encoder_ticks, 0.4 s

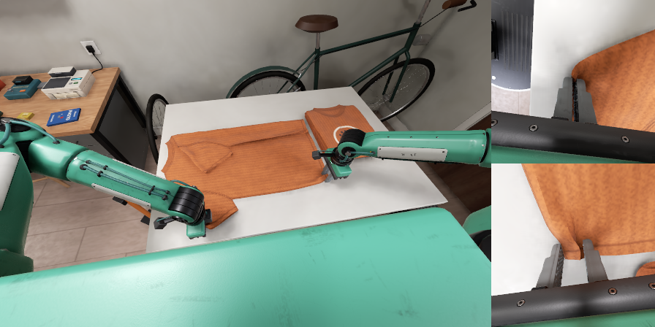R joints 86 72 -120 117 -108 60 -41, 432 -395 14, 0 1 -100, 100 0 0, 26. L joints 82 29 -125 133 56 -69 24, 307 113 14, 0 1 -100, 100 1 0, 4. Torso joints 670. Base. Head -9 56. Camera 123 -12 649, 55 -8 -83, -15 -99 0
3021,2872,687,3376,817,2735,1585,26,2980,2381,630,3566,2690,1258,2318,4,670,0,0,2048,1950,2685

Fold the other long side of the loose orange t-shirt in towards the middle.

3019,2859,691,3356,836,2736,1573,15,2977,2380,628,3562,2688,1259,2317,6,669,0,0,2048,1950,2685
